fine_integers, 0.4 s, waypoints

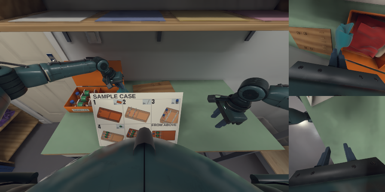R 329 -345 154, 0 0 -100, 100 -9 0, 42. L 581 154 140, 23 -28 -93, 7 96 -27, 3. Base. Head 0 48. Camera 108 0 576, 67 0 -74, 0 -100 0
32911,-34516,15396,-23193,-21160,12,4223,58131,15397,13953,610,28751,-4129,340,0,0,0,-1,8369

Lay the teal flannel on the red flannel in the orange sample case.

32909,-34513,15398,-23194,-21161,16,4223,58160,21623,9128,1009,29037,-3610,0,0,-16,-1,9,8369
